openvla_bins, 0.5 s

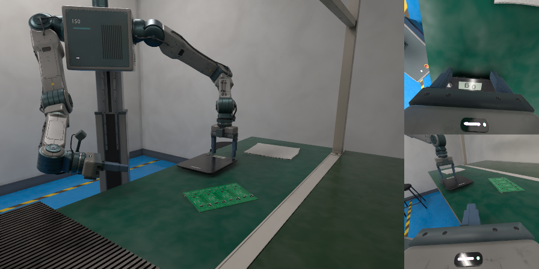R -252 108 887, 90 17 40, 37 19 -91, 0. L 96 80 1219, -2 98 20, 83 13 -55, 90. Camera 353, 1 -98 -20

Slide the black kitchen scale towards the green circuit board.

128 128 128 128 128 128 0 113 136 109 126 129 129 209
